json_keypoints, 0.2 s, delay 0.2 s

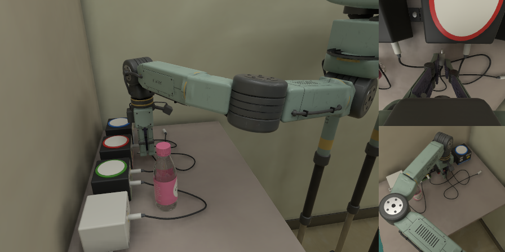R 739 -191 55, -1 0 -100, -9 -100 0, 11. Base. Camera 792 509 464, -24 -87 -43, -96 27 -1
{"arm": {"points": [739.6, -191.1, 175.0, 740.2, -175.3, 55.0, 737.4, -206.1, 54.9]}, "base": [0.0, 0.0, 0.000]}

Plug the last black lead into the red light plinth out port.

{"arm": {"points": [740.9, -192.2, 173.0, 741.8, -181.6, 53.0, 740.0, -201.6, 52.9]}, "base": [0.1, 0.0, 0.000]}
